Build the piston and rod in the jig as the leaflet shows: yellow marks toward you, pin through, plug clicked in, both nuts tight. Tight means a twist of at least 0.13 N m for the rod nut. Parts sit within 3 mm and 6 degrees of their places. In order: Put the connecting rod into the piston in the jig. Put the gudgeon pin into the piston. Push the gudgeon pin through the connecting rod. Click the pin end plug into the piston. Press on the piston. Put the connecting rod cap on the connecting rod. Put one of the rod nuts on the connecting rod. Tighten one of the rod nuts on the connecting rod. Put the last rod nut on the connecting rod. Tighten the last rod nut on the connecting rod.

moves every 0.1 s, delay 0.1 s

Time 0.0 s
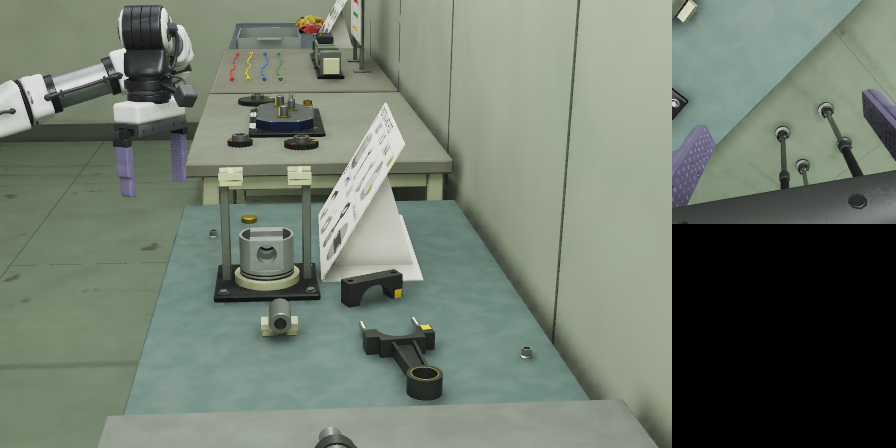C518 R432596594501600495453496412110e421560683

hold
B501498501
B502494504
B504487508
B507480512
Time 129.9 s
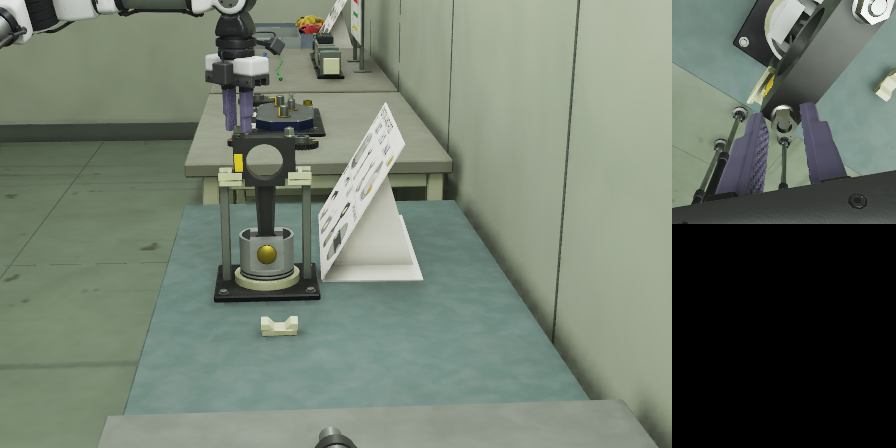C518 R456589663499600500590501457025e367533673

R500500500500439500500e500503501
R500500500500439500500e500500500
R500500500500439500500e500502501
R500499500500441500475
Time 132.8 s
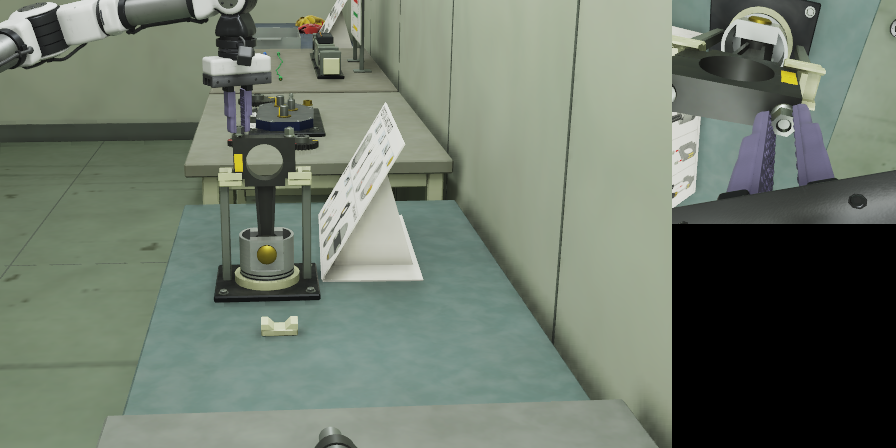C518 R456589663499600500404499473015e369547676

R500500500500561500500e499492499
R500500500500561500500
R500500500500561500500
R500500500500561500500
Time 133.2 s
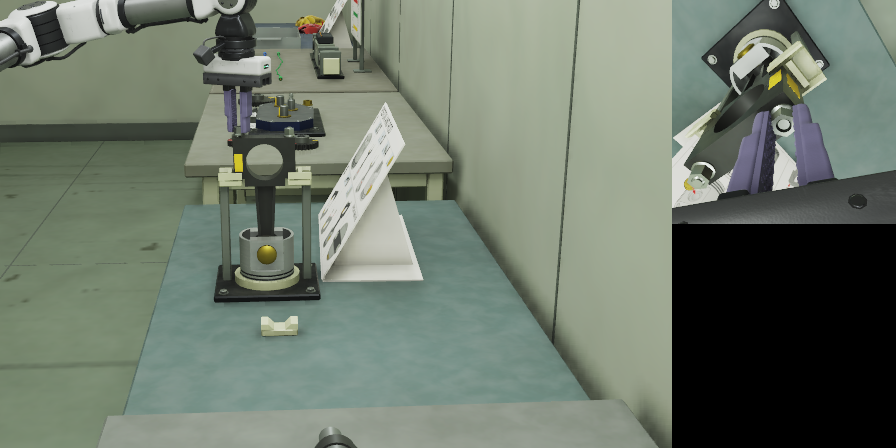C518 R456589663499600500412500547015e369546676

R500500500500560500500
R500500500500542500500
R500500500500518500500
hold
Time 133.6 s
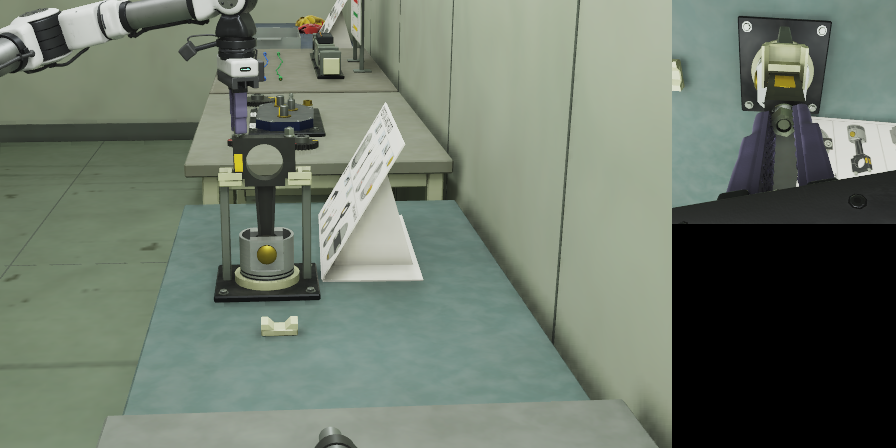C518 R456589663499600500472500596015e370549677

hold
R500500500500500500510
hold
hold
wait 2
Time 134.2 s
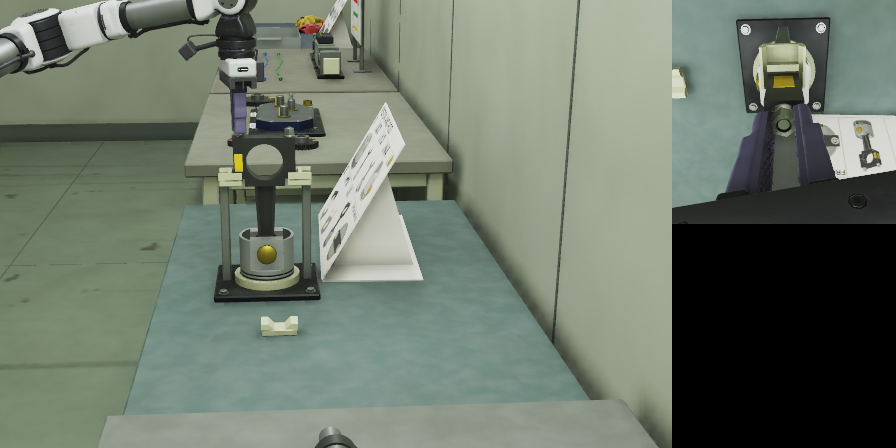C518 R456589663499600500473500596025e370549677

hold
R500500500500491500500
R500500500500469500500
R500500500500449500500
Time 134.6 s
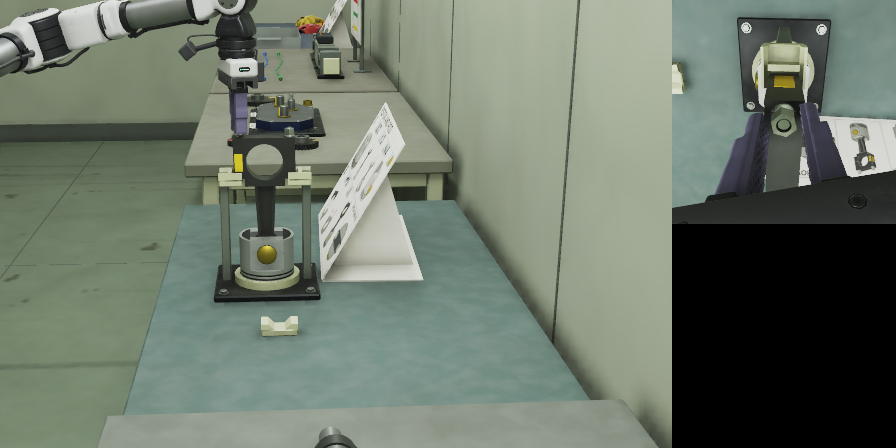C518 R456589663500600500456500590025e369548676

R500500500500440500500
R500500500500439500500
R500500500500439500500
R500500500500439500500
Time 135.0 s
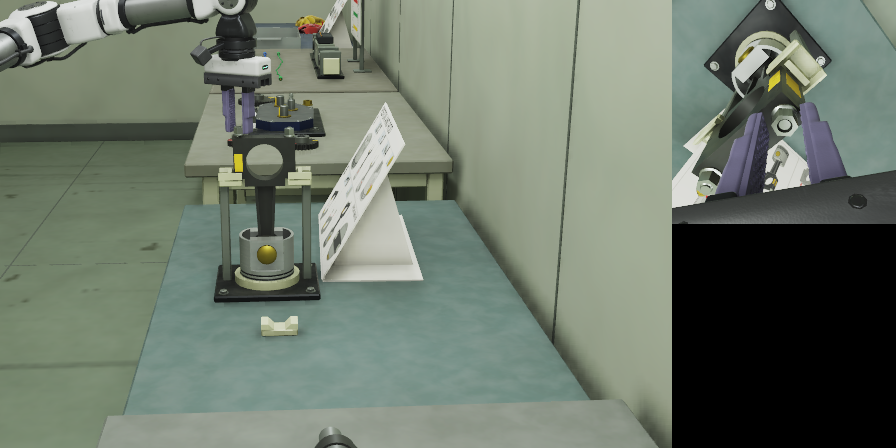C518 R456589663499600500406499535025e369545676

R499500500500439500500
R500500500500439499500
R500499500500439499500
R500499500500439500500
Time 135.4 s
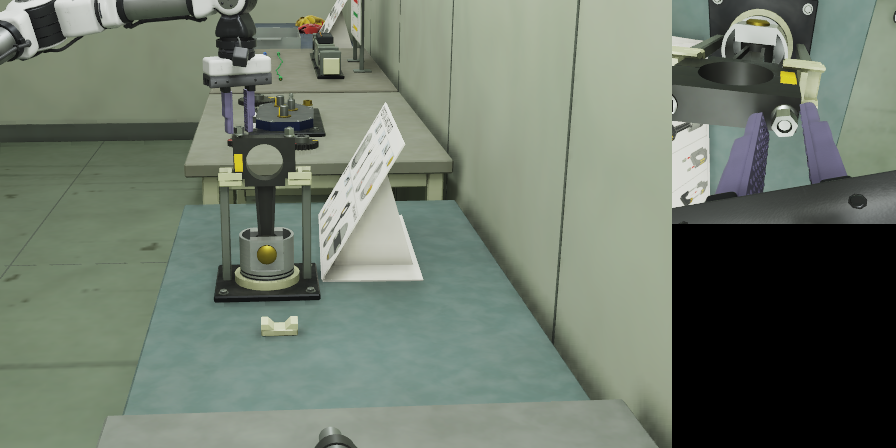C518 R456589663500600500419500441025e368541675

R500500500500439500500
R500500499500439500500
R500500500500439499500
R500500500500440499500
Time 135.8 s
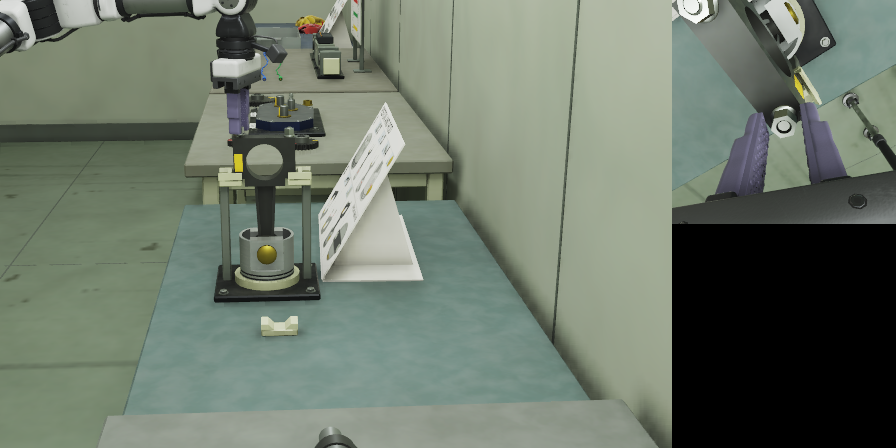C518 R456589663499600500482500402025e368537674

R500500500500440499500
R500500500499439500500e500498499
R500500500499439500500
R501500500500439500500e501504501
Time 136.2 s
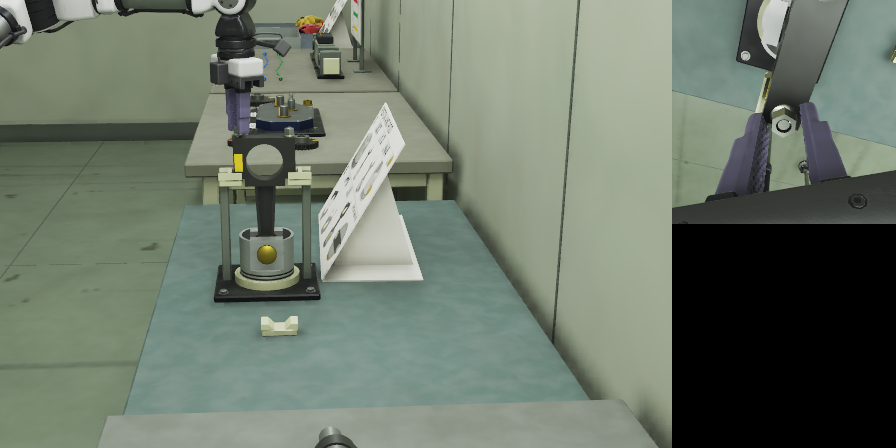C518 R456589663499600500572500430025e367533673

R500499500500439500500e501503501
R500500500500439500500
R500500500500439500500e500500500
R500500499500439500500e501502501
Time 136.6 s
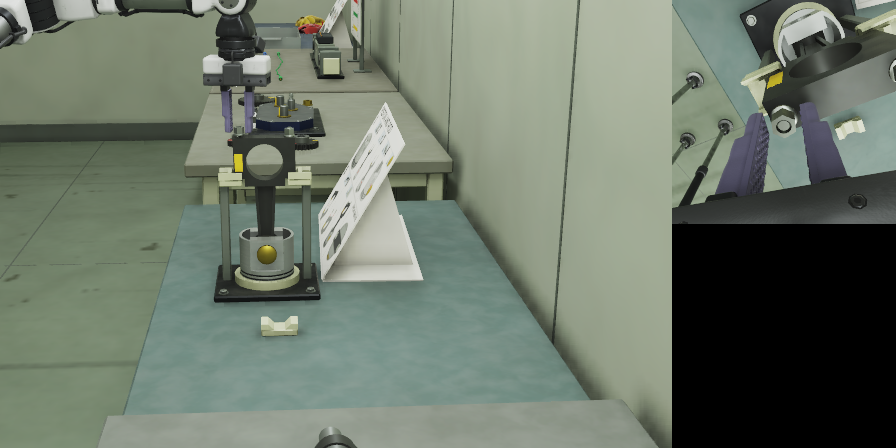C518 R456589663499600500599500510025e367533673

R500500500500439500500
R500500501500448500475
R500500500500470500500
hold
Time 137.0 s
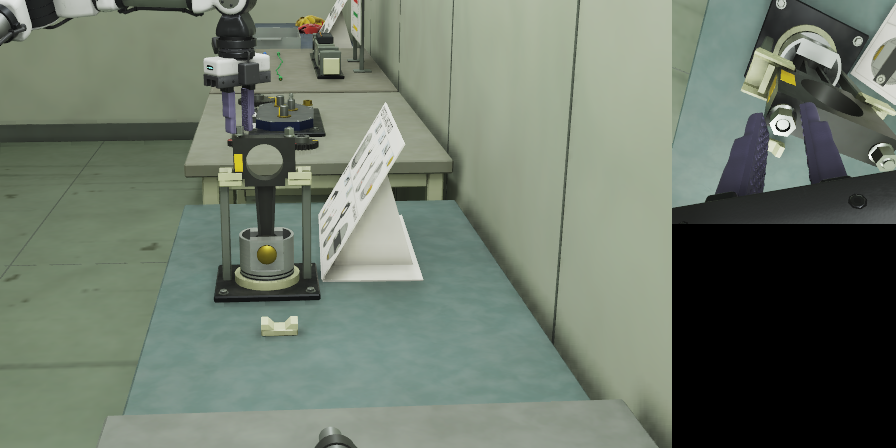C518 R456589663499600500572500570024e367531672

hold
hold
hold
R501500500500509500500
R500500500500532500500
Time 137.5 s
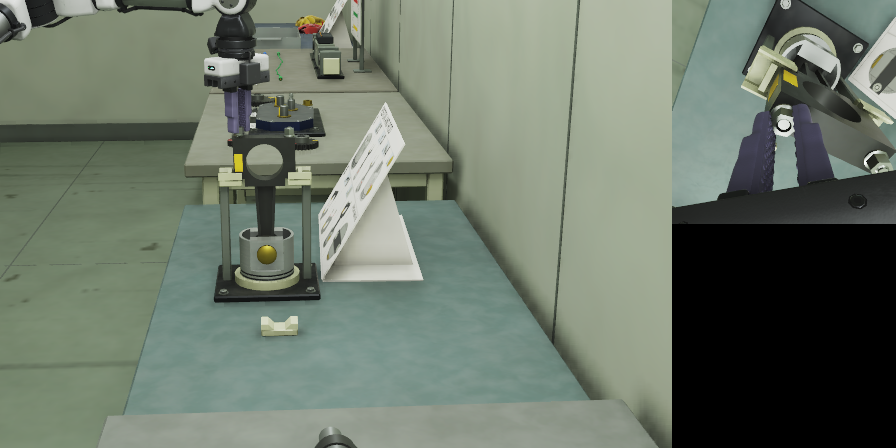C518 R456589663499600500570500571015e367531672

R500500500500551500500
R500500500500560500500
R500500500500561500500
R500500500500561500500
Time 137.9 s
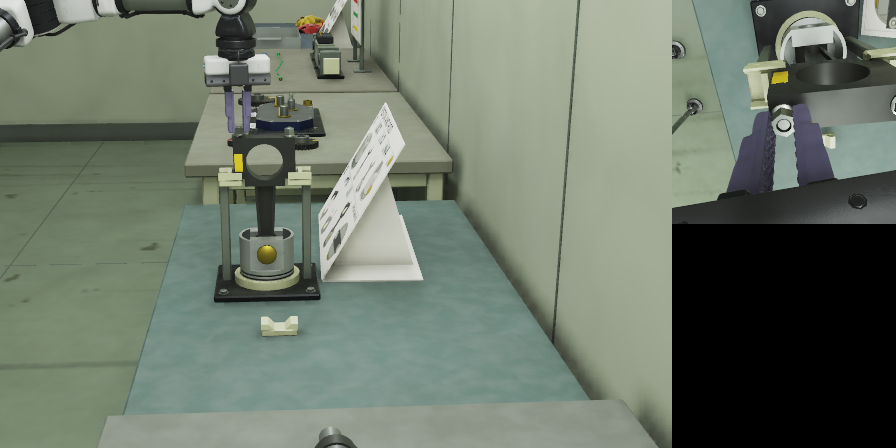C518 R456589663499600500600501508015e367535674

R500500500500561500500
R500500500500561500500e502516504
R500500500500561500500
R500500500500561500500
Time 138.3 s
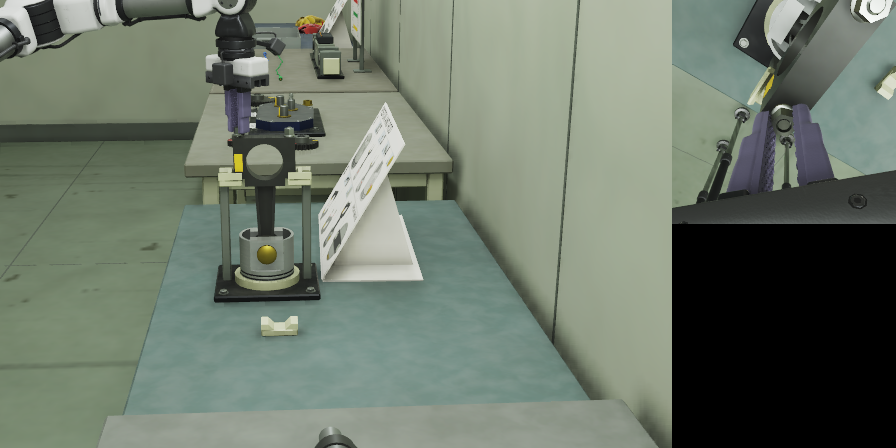C518 R456589663499600500570500429015e368540675

R500500500500561500500
R500501500500561500500
R500501500500561500500
R500501500500561500500
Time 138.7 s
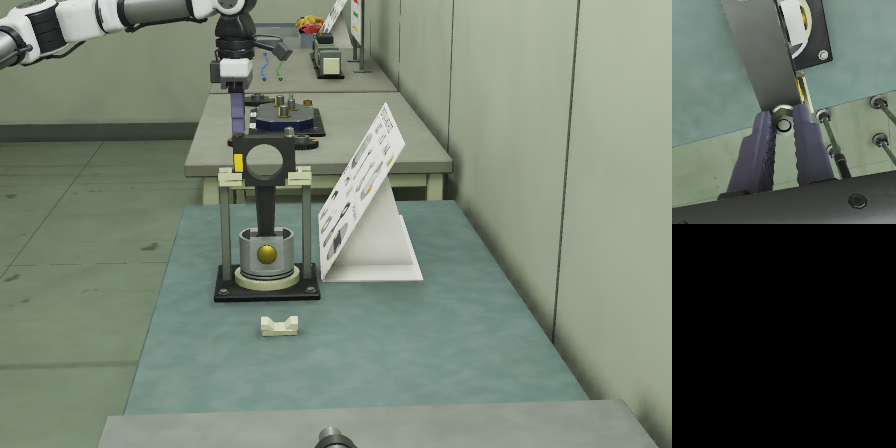C518 R456589663500600500490500400015e369545676

R500501500500561500500
R500501500500561500500e501497499
R500501500500561500500
R500501500500561500500
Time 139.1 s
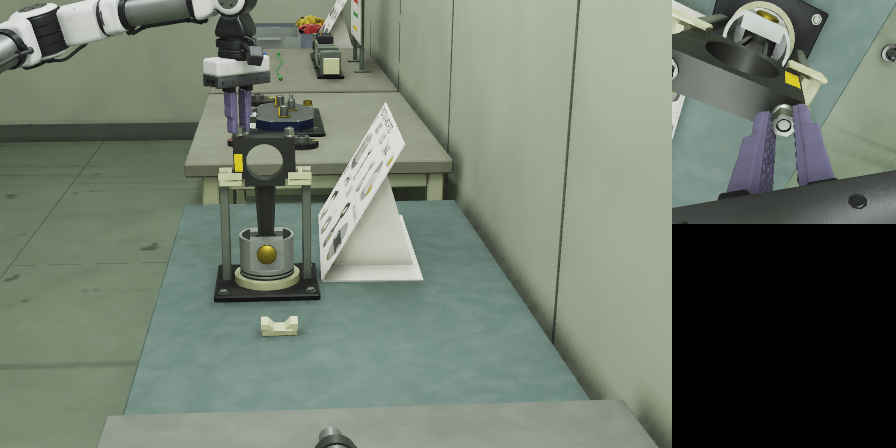C518 R456589663499600500418500443015e369546676

R500501500500561500500
R500501500500561500500
R500500500500561500500e499493499
R500500500500561500500
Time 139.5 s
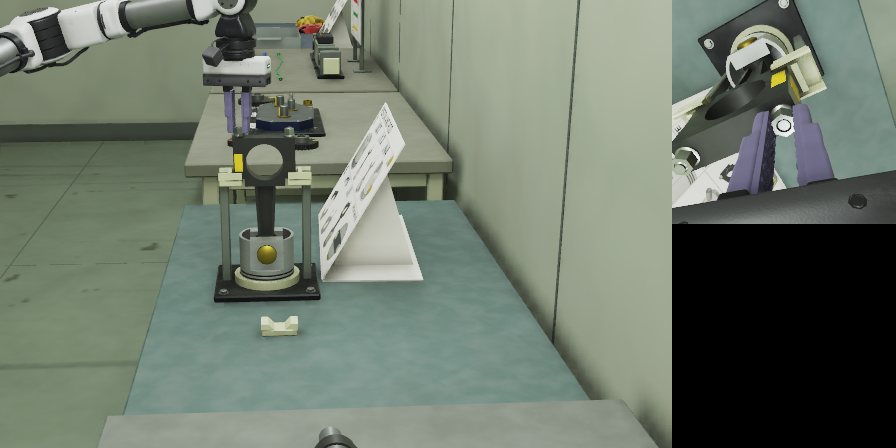C518 R456589663499600500407500537015e369547676

R500501500500561500500e499498500
R500501500500561500500
R500501500500552500500
R500500500500529500500
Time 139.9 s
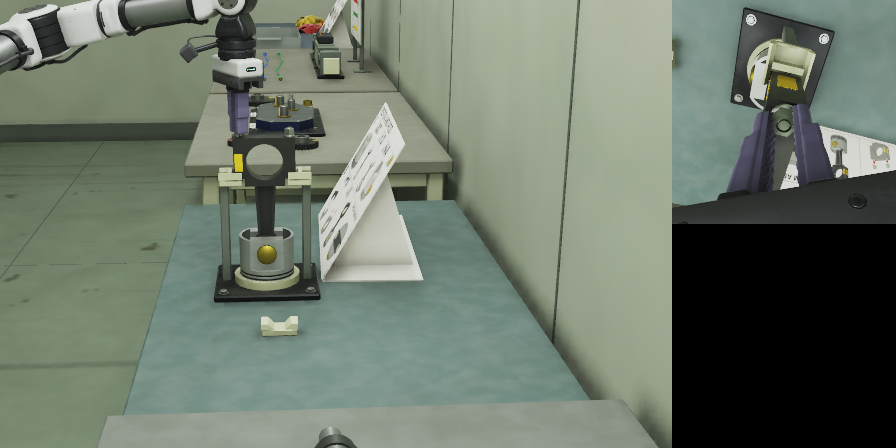C518 R456589663499600500465500594015e369548676

R500500500500510500500
hold
hold
R500500500500499500510
hold
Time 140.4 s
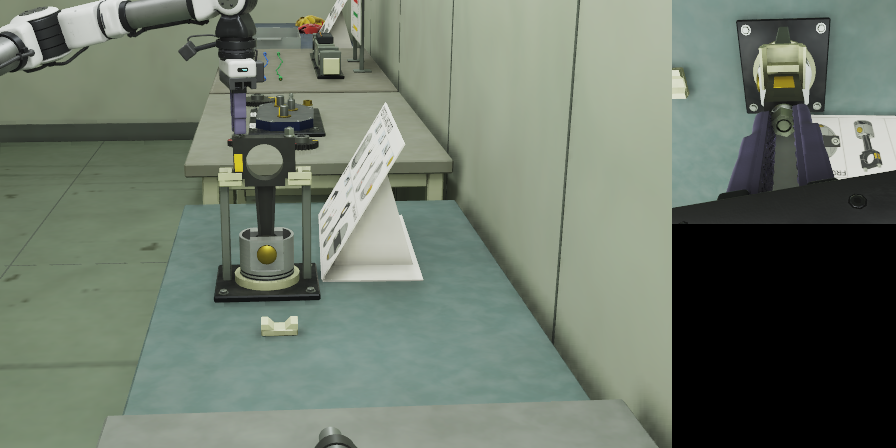C518 R456589663499600500473500596015e369548676

hold
hold
hold
hold
R500500500500491500500
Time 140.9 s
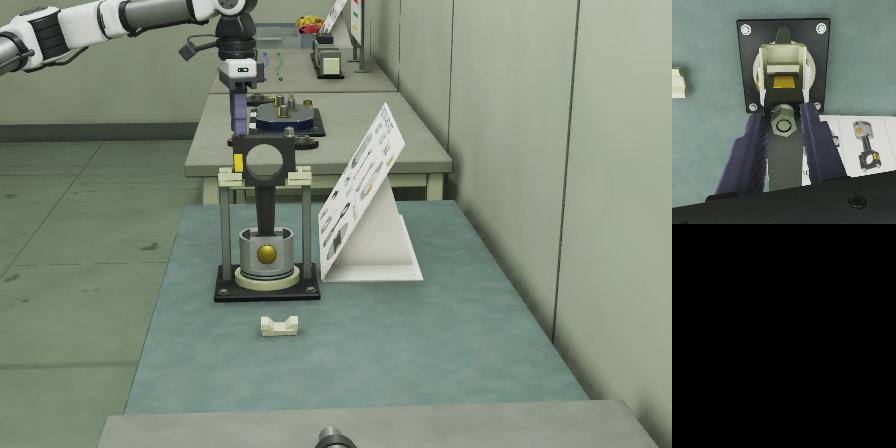C518 R456589663499600500472500596025e369548676

R500500500500469500500
R500500500500449500500
R500500500500441500500
R500500500500439500500
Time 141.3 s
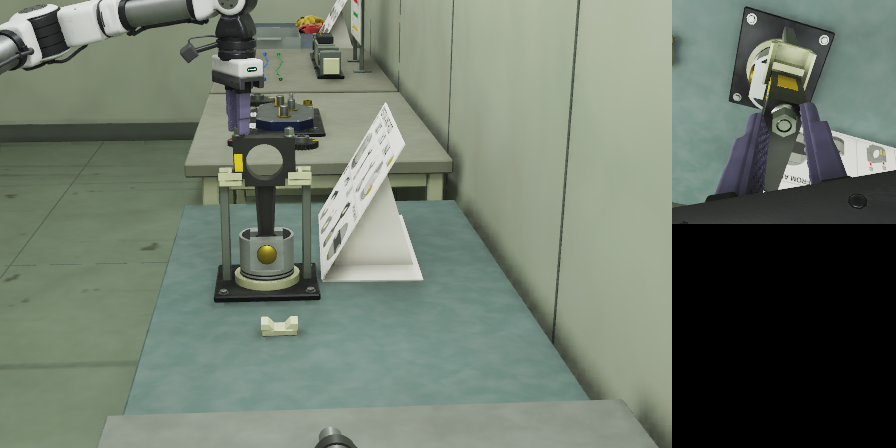C518 R456589663499600500438500578025e369546676

R500500500500439500500
R500500500500439500500
R500500500500439500500
R500500500500439500500
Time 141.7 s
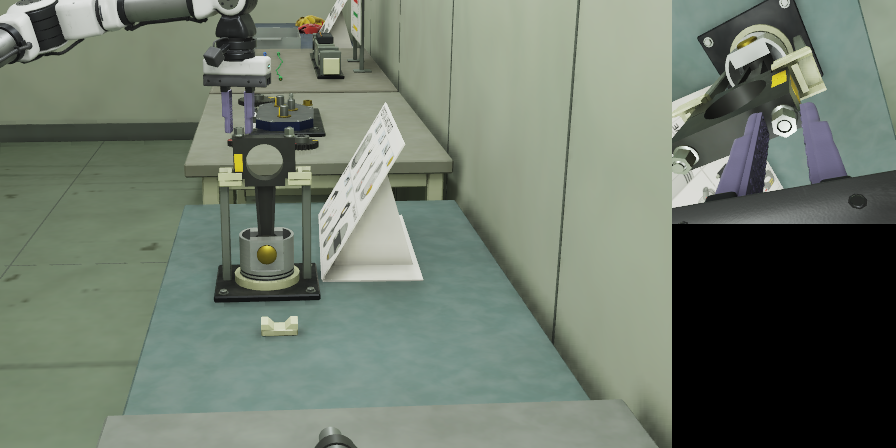C518 R456589663499600500400499503025e368543676

R500500500500439499500
R500500500500439499500
R500500500500439500500
R501500500500440500500
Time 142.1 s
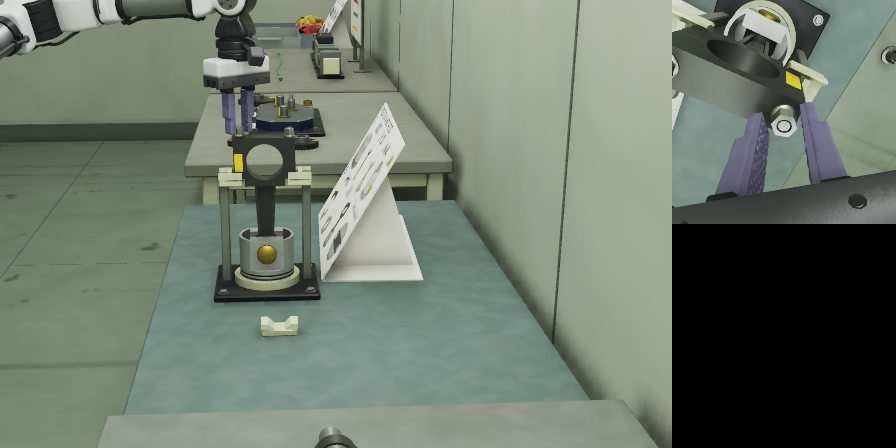C518 R456590663500600500442500418025e367537674

R501500500500440500500
R500499500500439500500
R499499500500439500500e499499500
R500500500500439499500
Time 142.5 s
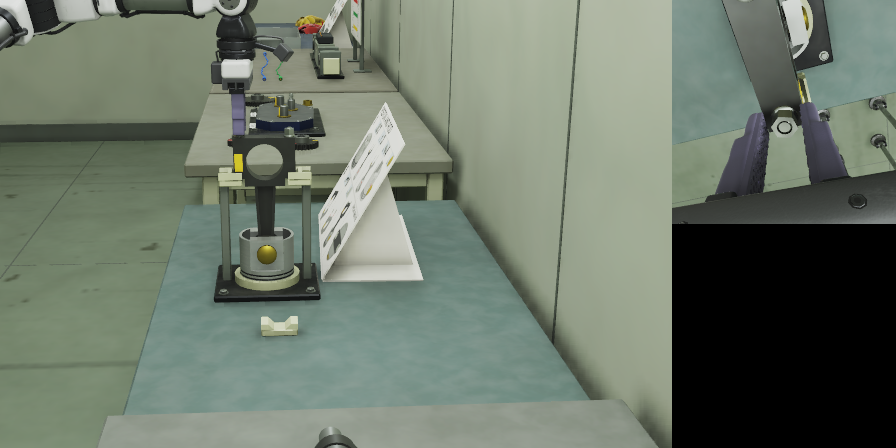C518 R456589663499600500514500401025e367533673

R500501500500439499500e499501501
R500500500500439500500e500501500
R500500499500439500500
R501500500500439500500e500501500
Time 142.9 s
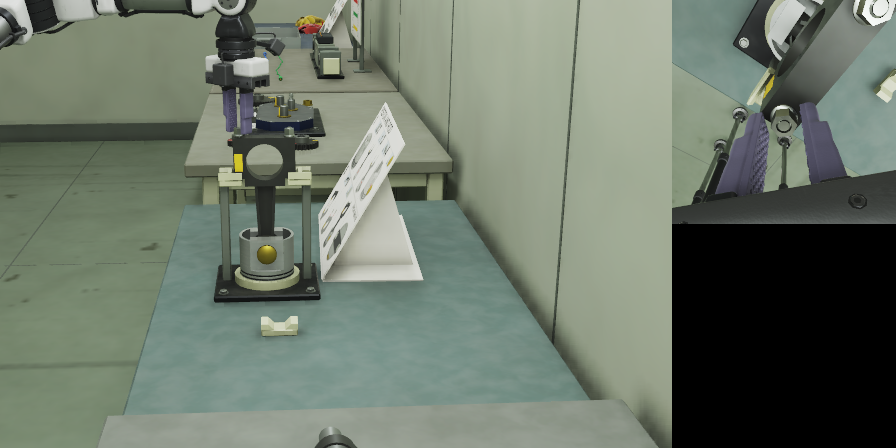C518 R456589663499600500585501447025e367534673

R500499500500439500500e500502501
R500500500500439500500
R500500500500439500500e500503501
R500500500500448500475
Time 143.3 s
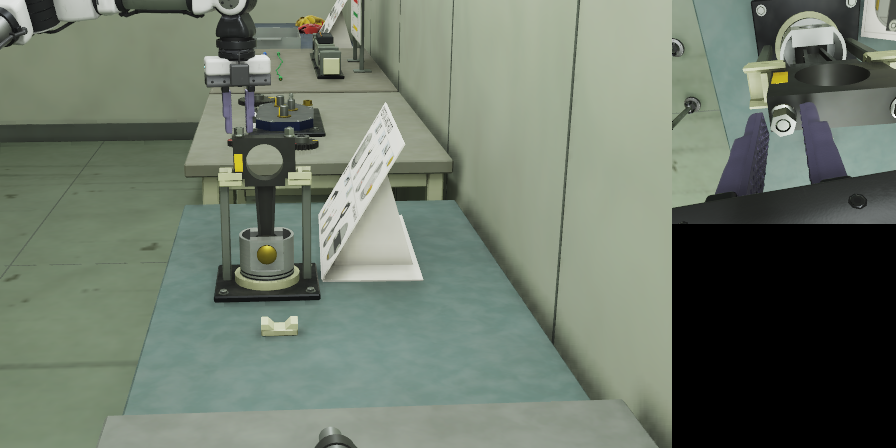C518 R456589663499600500595501532025e367533673

R500501500500470500500
R500500500
hold
hold
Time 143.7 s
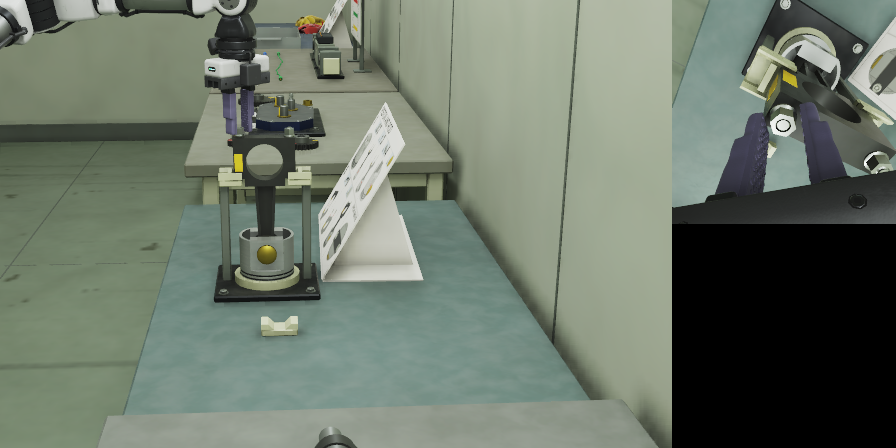C518 R456589663499600500569500572021e367533673

hold
R500500500500509500500
R500500500500532500500
R500500500500551500500
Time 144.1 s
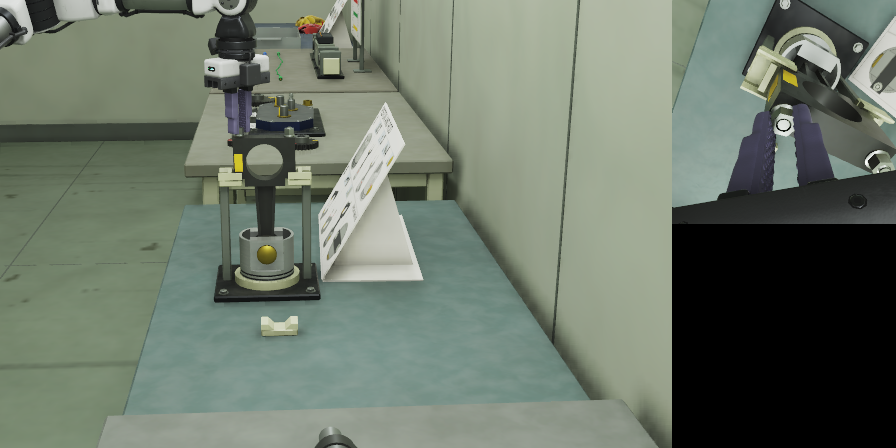C518 R456589663499600500572500569015e367534673

R500500501500559500500
R500500501500561500500
R500500501500561500500e502515504
R500500501500561500500
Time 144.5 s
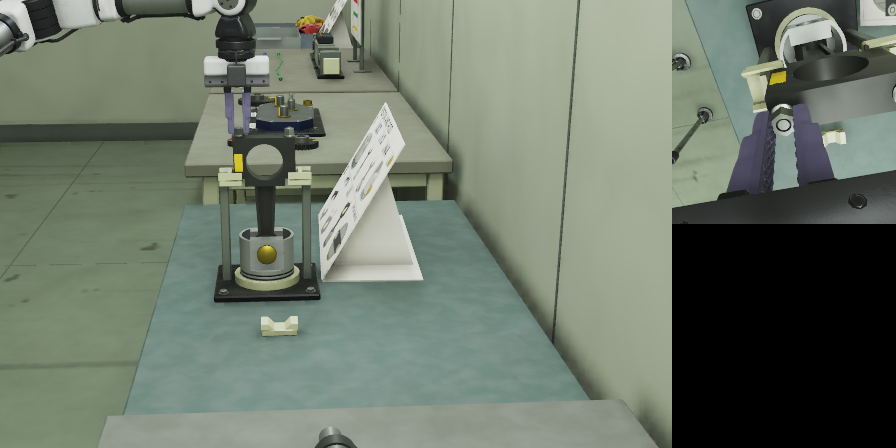C518 R456589663500600500600500497015e368538675

R501500501500561500500
R501500501500561500500
R501500501500561500500
R501500501500561500500
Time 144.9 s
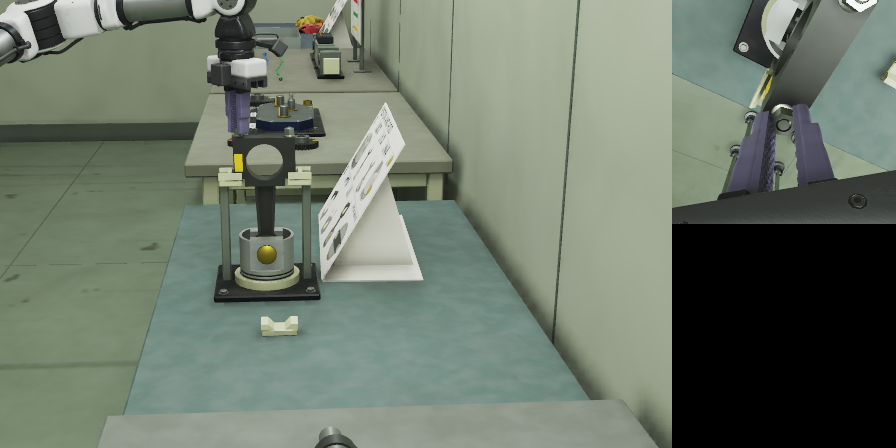C518 R456589663500600500562500422015e368543676

R501500500500561500500
R501500500500561500500
R501500500500561500500
R501500500500561500500e500496499
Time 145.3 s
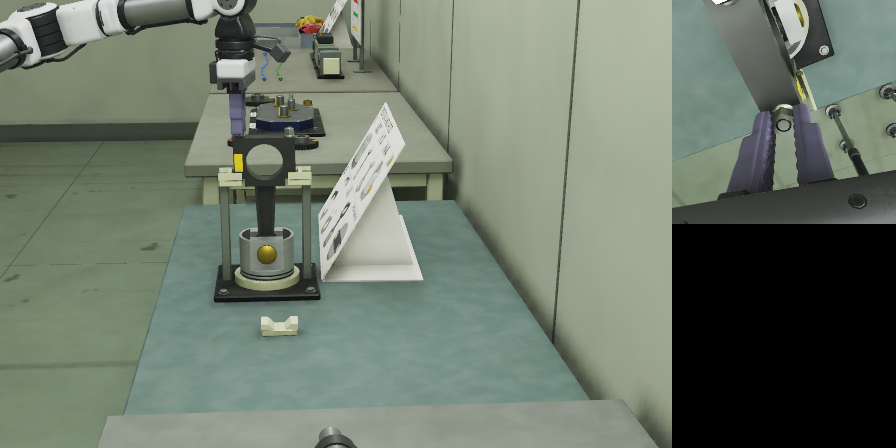C518 R456590663499600500480500402015e369546676

R501500500500561500500
R501500500500561500500
R501500500500561500500
R501500499500561500500e501501500
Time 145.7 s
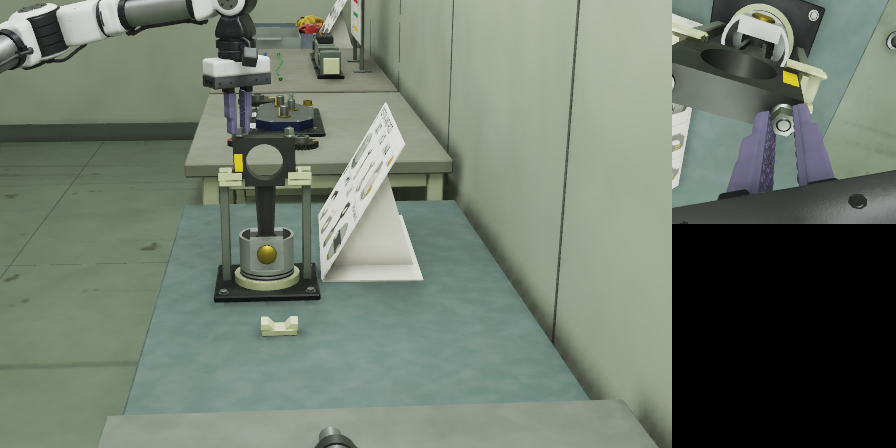C518 R456590663499600500412499453015e369547676

R500500499500561500500e499492499
R500500499500561500500
R500500499500561500500
R500500499500561500500
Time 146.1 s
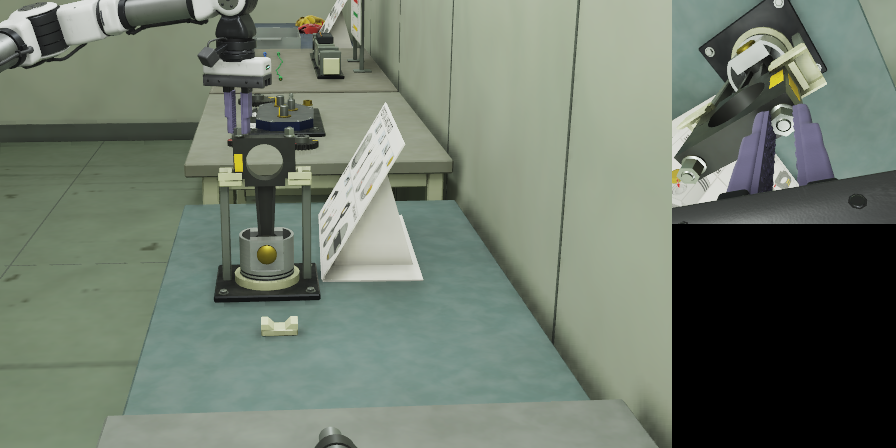C518 R456590663499600500407499537015e369546676

R500500499500561500500
R500500500500552500500
R499500500500530500500
hold
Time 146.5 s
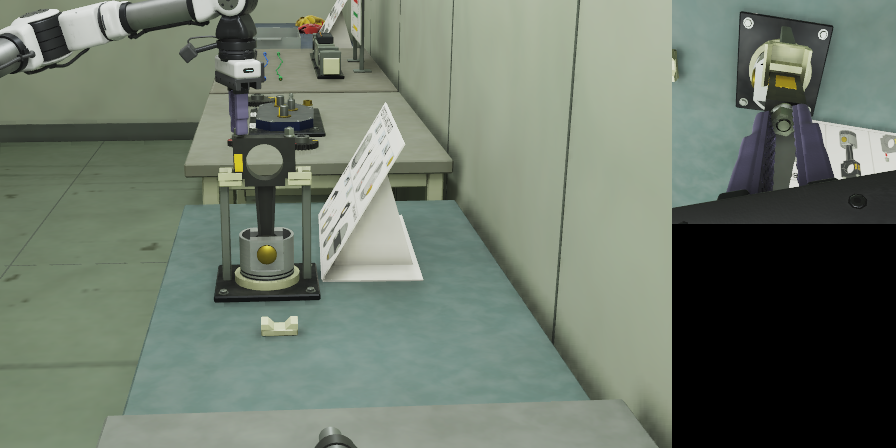C518 R456590663499600500464500593015e370549677

hold
R499500500500500500510
hold
hold
R499500500500499500500
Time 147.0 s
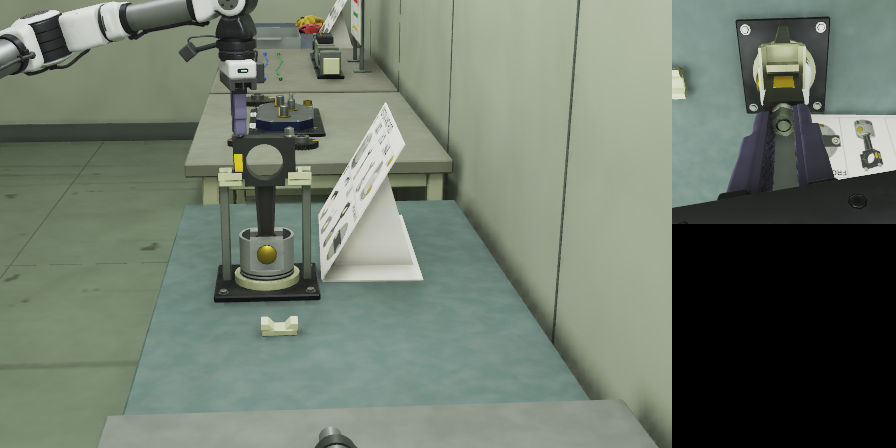C518 R456590663500600500474500596015e370549677

R500500500500497500500
R501500500500480500500
R500500500500457500500
R500500500500443500500
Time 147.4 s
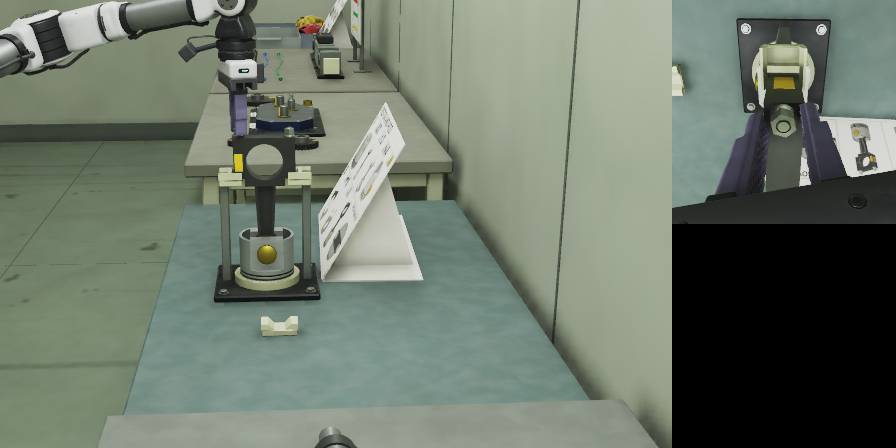C518 R456590663499600500463500593025e370549677

R500500500500440500500
R500500500500439500500
R500500500500439500500
R500500500500439500500
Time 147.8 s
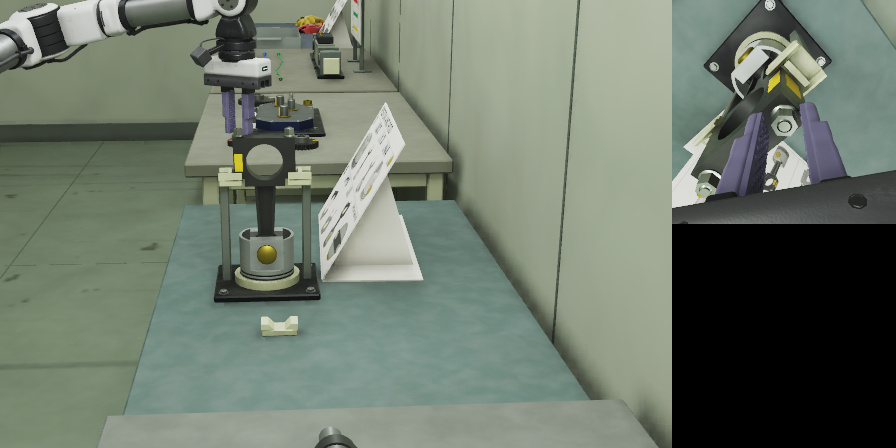C518 R456590663499600500403499525025e369545676

R500500500500439500500
R500500500500439499500
R500500500500439499500
R500500500500439500500
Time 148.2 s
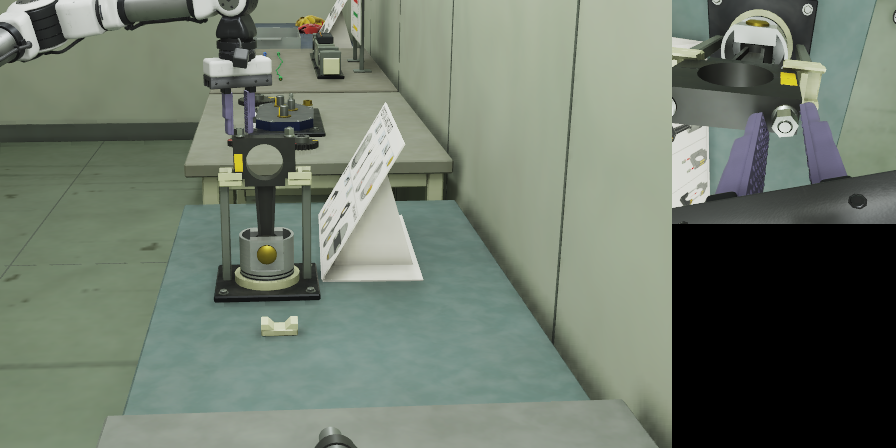C518 R456590663499600500413500451025e368542675

R500499500500439500500
R500500500500439500500
R500500500500439499500
R500500500500439499500
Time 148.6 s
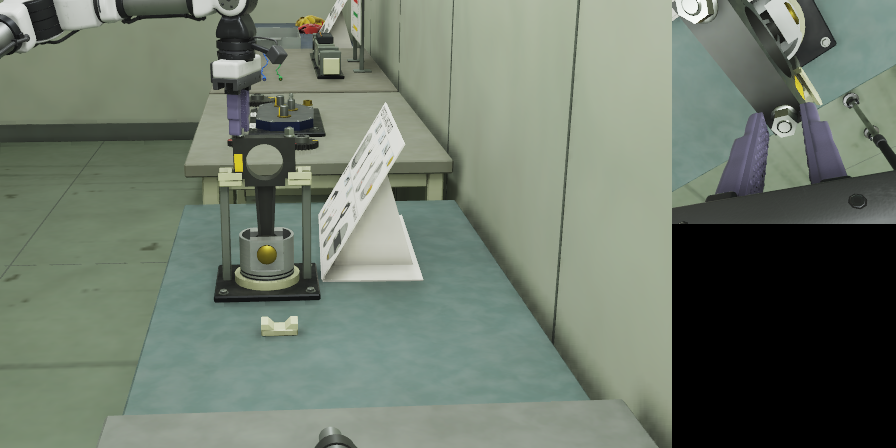C518 R456590663499600500482500402025e368537674

R500499499500439500500
R500500500500439500500e500498499
R501500500500439500500
R500500500500439499500e499497499
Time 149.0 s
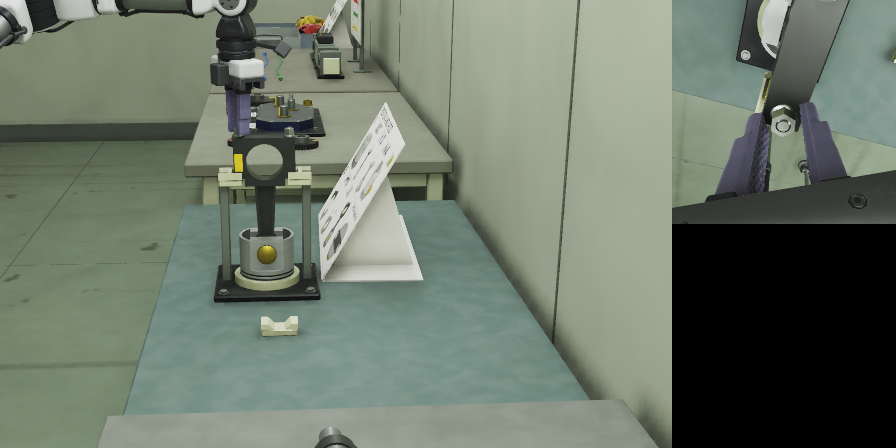C518 R456590663499600500564501423025e367534673

R500499500500440499500e500502501
R499500500500440500500
R500501500499439500500e501503501
R501500500500439500500e501501500
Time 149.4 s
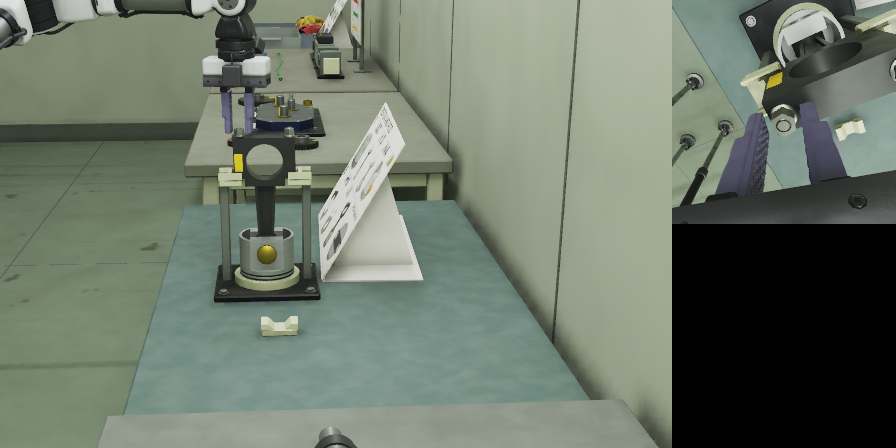C518 R456590663499600500600501510025e367533673

R500500500500440500475
R500499500500458500500
R500500500500482500500
R500500500
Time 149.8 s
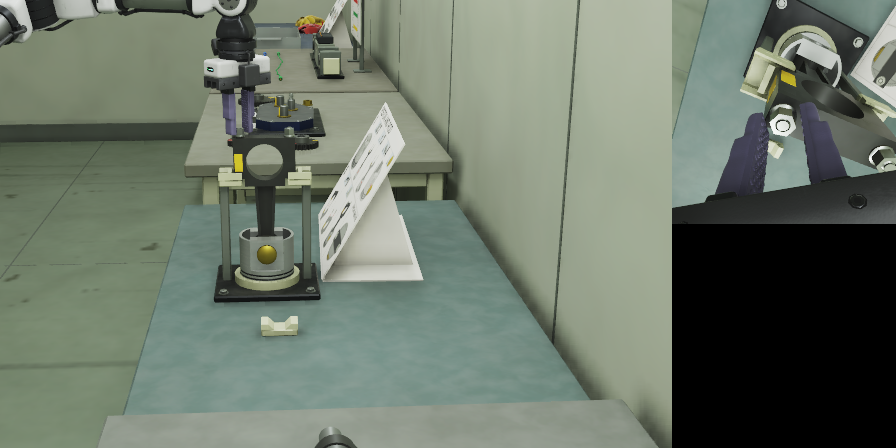C518 R456590663499600500572500570021e367532672

R500501500500502500500
R500501500500519500500
R500501500500542500500
R500501500500556500500e502515505
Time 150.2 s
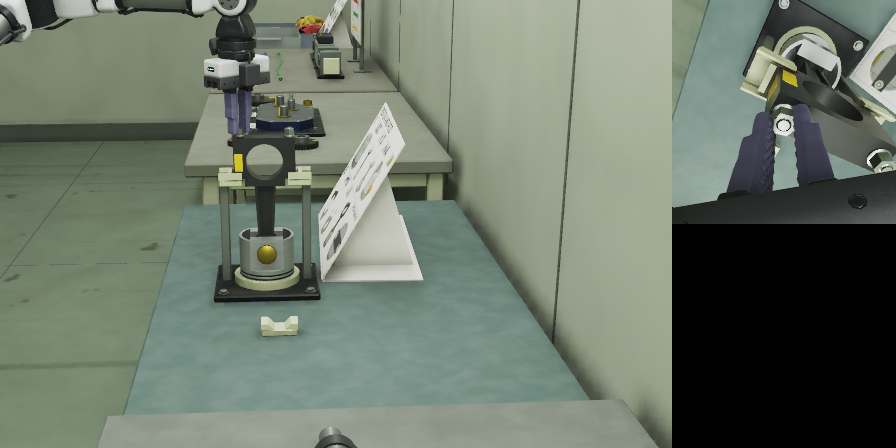C518 R456590663499600500581500558015e367533673

R500501500500559500500
R500501500500559500500
R500501500500560500500
R500501500500560500500
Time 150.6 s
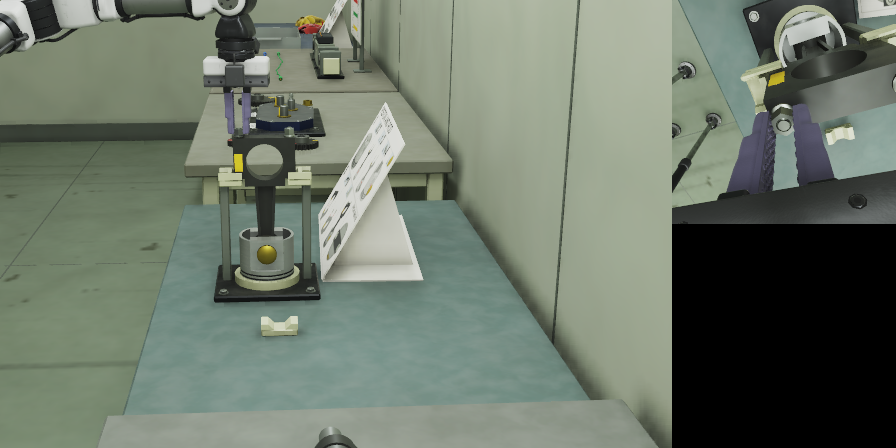C518 R456590663500600500599500489015e367538674

R500501500500560500500
R501501500500559500500
R501501500500559500500
R501501500500559500500
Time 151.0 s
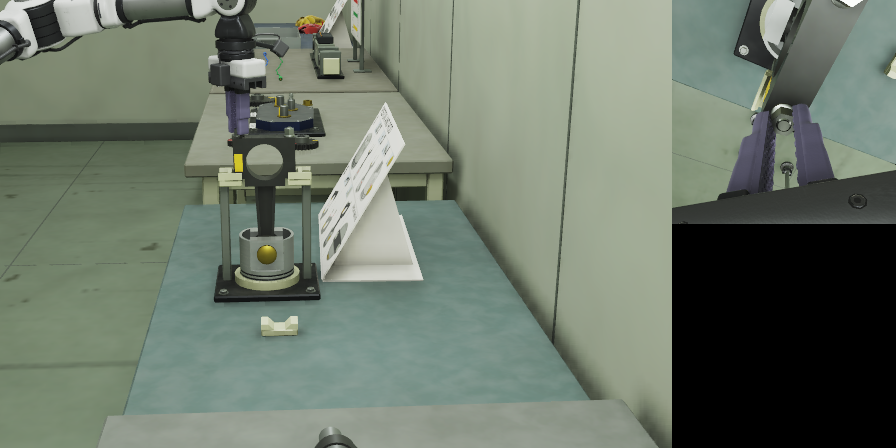C518 R456590663500600500548500412015e368543676

R501501500500560500500
R501501500500560500500
R501501500500560500500
R501501500500559500500
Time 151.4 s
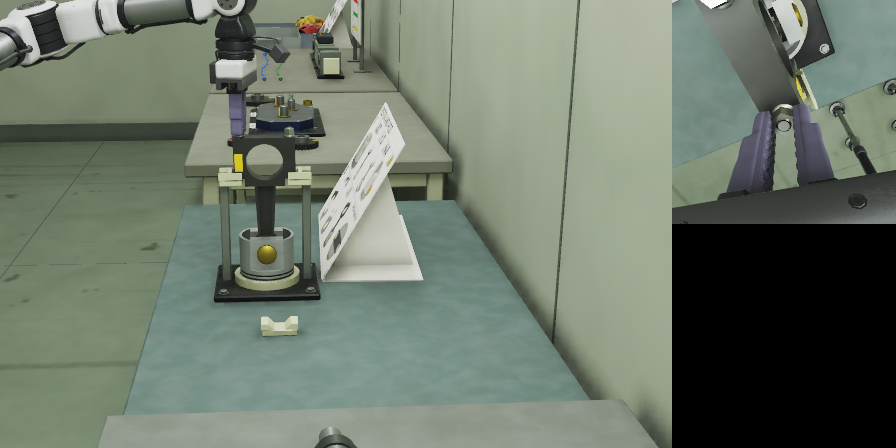C518 R456590663499600500465500406015e369546676

R501501500500559500500e499499500
R501501500500559500500
R500501500500560500500
R500501500500560500500
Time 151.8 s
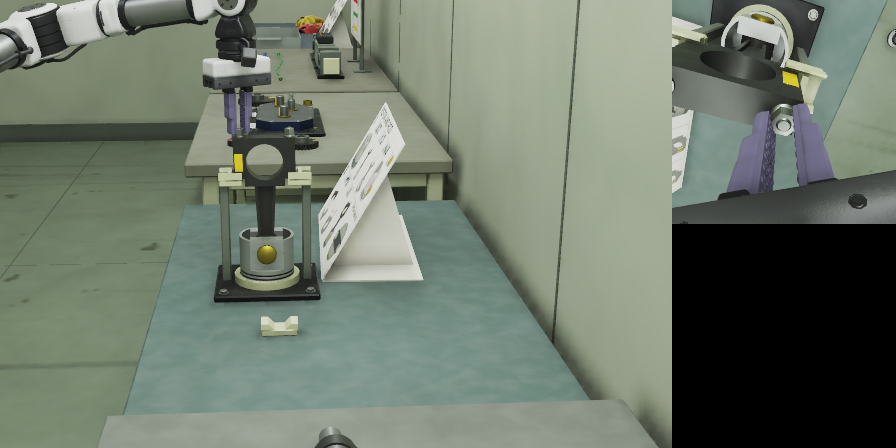C518 R456590663499600500411499454015e369546676

R500501500500560500500
R500501499500559500500e499493499
R500501499500559500500
R500501500500552500500
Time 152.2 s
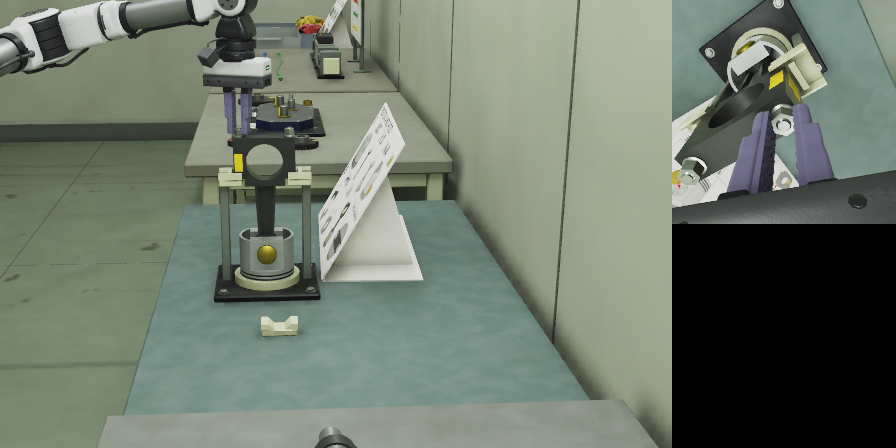C518 R456590663499600500407499537015e369547676

R500501500500543500500
R500501500500532500500
R500501500500523500500
R500501500500514500500
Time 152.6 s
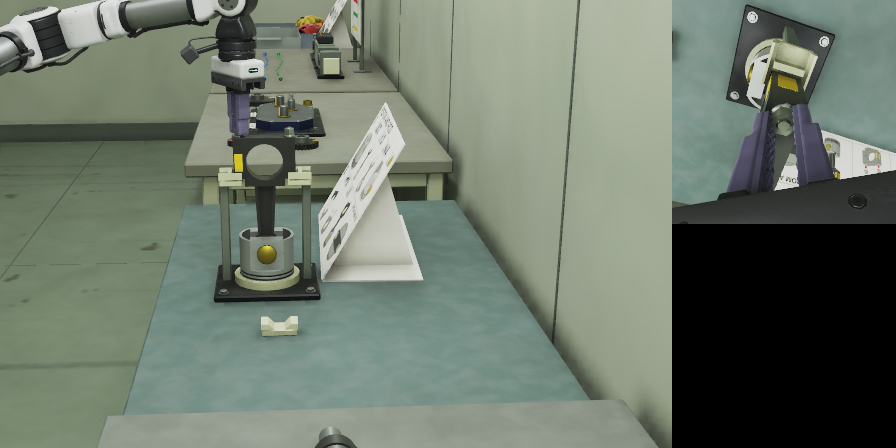C518 R456590663499600500450500587015e369548676

R500501500500508500500
R500501500500504500500
R500501500500502500500
hold
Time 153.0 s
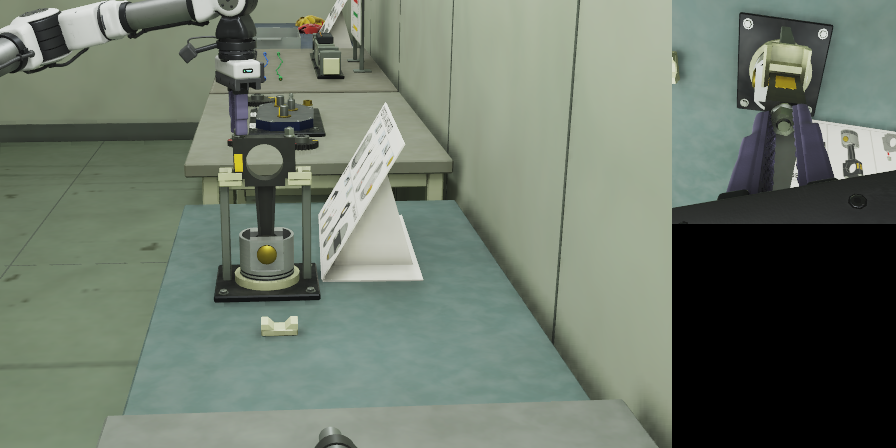C518 R456590663499600500459500591015e369548677

hold
R500501500500501500513
hold
hold
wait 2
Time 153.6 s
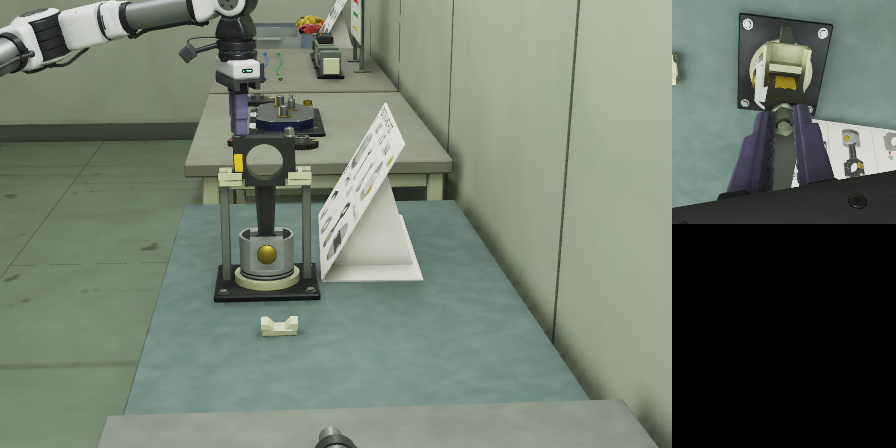C518 R456590663499600500460500592022e369548677

hold
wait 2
R500494500
R500487500500500500507
R500478500502500497500
